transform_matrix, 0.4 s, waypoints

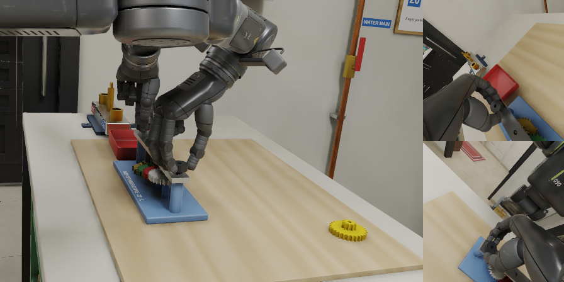R 442 -121 102, 0 0 -100, -99 -16 0, 20, tips 16 28 125, 24 63 125, 6 64 126, -10 42 56, -22 41 51. L 442 103 103, 0 1 -100, -23 -97 -1, 20, tips 15 -29 124, 24 -64 125, 5 -65 126, -10 -43 56, -22 -42 51. Base. Camera 194 -827 355, 37 89 -28, 93 -36 10
right matrix: 0.164 -0.986 -0.003 0.442 -0.986 -0.164 0.002 -0.121 -0.002 0.003 -1.000 0.102; gripper: 0.020; thumb: 0.016 0.028 0.125; index: 0.024 0.063 0.125; middle: 0.006 0.064 0.126; ring: -0.010 0.042 0.056; little: -0.022 0.041 0.051
left matrix: 0.972 -0.234 0.000 0.442 -0.234 -0.972 0.006 0.103 -0.002 -0.006 -1.000 0.103; gripper: 0.020; thumb: 0.015 -0.029 0.124; index: 0.024 -0.064 0.125; middle: 0.005 -0.065 0.126; ring: -0.010 -0.043 0.056; little: -0.022 -0.042 0.051
base: 0.000 0.000 0.000

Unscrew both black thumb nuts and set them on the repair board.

right matrix: -0.216 -0.976 0.001 0.442 -0.976 0.216 0.003 -0.120 -0.003 0.000 -1.000 0.101; gripper: 0.031; thumb: 0.016 0.022 0.125; index: 0.024 0.071 0.125; middle: 0.006 0.072 0.126; ring: -0.010 0.041 0.057; little: -0.022 0.041 0.053
left matrix: 0.811 -0.586 0.000 0.441 -0.586 -0.811 0.003 0.104 -0.002 -0.003 -1.000 0.103; gripper: 0.031; thumb: 0.015 -0.023 0.124; index: 0.023 -0.071 0.126; middle: 0.005 -0.071 0.126; ring: -0.010 -0.043 0.057; little: -0.022 -0.042 0.052
